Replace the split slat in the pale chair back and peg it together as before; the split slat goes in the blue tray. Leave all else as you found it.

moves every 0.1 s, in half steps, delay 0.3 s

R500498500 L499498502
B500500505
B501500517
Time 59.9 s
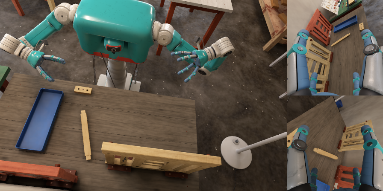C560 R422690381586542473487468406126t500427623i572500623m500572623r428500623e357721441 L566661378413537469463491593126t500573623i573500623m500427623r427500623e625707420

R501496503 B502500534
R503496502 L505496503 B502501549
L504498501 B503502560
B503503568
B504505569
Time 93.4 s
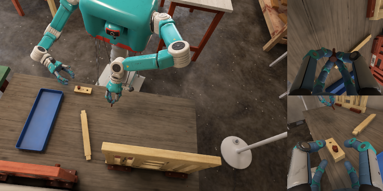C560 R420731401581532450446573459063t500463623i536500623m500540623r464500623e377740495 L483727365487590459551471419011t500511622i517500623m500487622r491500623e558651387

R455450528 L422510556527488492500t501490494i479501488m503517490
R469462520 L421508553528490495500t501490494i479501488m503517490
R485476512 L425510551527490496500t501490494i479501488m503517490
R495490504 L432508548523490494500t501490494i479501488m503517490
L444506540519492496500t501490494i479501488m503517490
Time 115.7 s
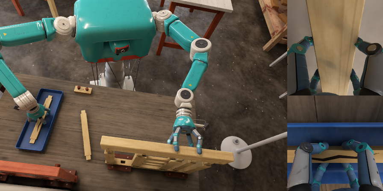C560 R394752343500600500578500562044t500471622i529500623m500529623r471500623e356664394 L558660282488500401570429492096t500554623i554500623m500445623r447500623e592657402

Li448497483m503553484r551497485
Li448497483m503553484r551497485
R502494501t500497500i504500500m500505500r496500500 Li448497483m503553484r551497485
R502474501t500495500i505500500m500508500r494500500 Li448497483m503553484r551497485
R500448500500500500500i505500500m500506500 Li448497483m503553484r551497485
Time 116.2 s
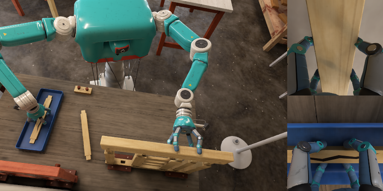C560 R394752343500600500578500562051t500468622i532500623m500532622r468500623e356664394 L558660282488500401570429492096t500554623i554500623m500445623r447500623e592657402

R504422498500504500500t500497500 Li448497483m503553484r551497485
R516412494502512501500t500498501m500501501 Li448497483m503553484r551497485
R531442487503524499500e512486486 Li448497483m503553484r551497485
R544480481503532499500e523496465 Li448497483m503553484r551497485
R551498479503536502500 Li448497483m503553484r551497485
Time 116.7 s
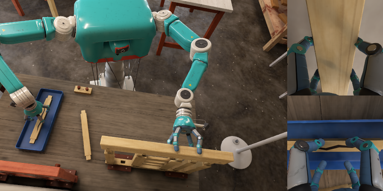C560 R396738342500600500581500559063t500462623i538500623m500539623r462500623e355659396 L558659282488500401570429492096t500554623i554500623m500445623r447500623e592657402

R552502480503538502500 Li448497483m503553484r551497485
R553502478502538501500 Li448497483m503553484r551497485
R557502476501538503500 Li448497483m503553484r551497485
R558500474501538503500 Lt500465494i448497483m503553484r551497485
R559498472499538502500 Li448497483m503553484r551497485
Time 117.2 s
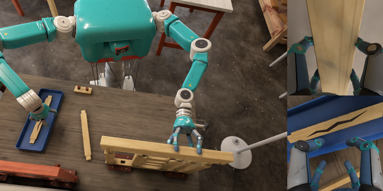C560 R409736336500600504595499530064t500461623i538500623m500539623r462500623e363661385 L558660282488500401570429492096t500554623i554500623m500445623r447500623e592657402

R563498475498538503500 Li448497483m503553484r551497485
R566500474498538503500 Li448497483m503553484r551497485
R568498471496538502500 Li448497484m503553484r551497486
R572498469496538502500e561506459 Li448497484m503553484r550497486
R576498469496538499500e568504459 Li448497483m503553484r550497485
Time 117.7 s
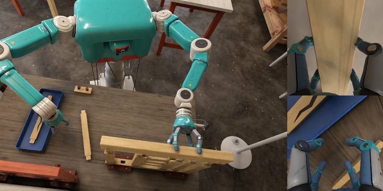C560 R426737329498600504600502495064t500461623i538500623m500539623r462500623e375664373 L558660282488500401570429492096t500554623i554500623m500445623r447500623e592657402

R579498469496538499500 Li448497483m503553484r550497485
R581500470494536498500 Li448497484m503553484r550497486
R579498471494534498500 Li448497484m503553484r550497486
R565500479495528497500 Li448497484m503553484r550497486
R545500487497518498500 Li448497483m503553484r550497486
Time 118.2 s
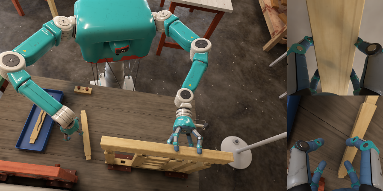C560 R446737319498600502592502461064t500461623i538500623m500539623r462500623e393666363 L558660282488500401570429492096t500554623i554500623m500445623r447500623e592657402

R522498493498508499500 Li448497483m503553484r550497486
Li448497483m504553484r550497486
Li448497483m504553484r550497486
Li448497483m504553484r550497486
R499500504 Li448497483m504553484r550497486
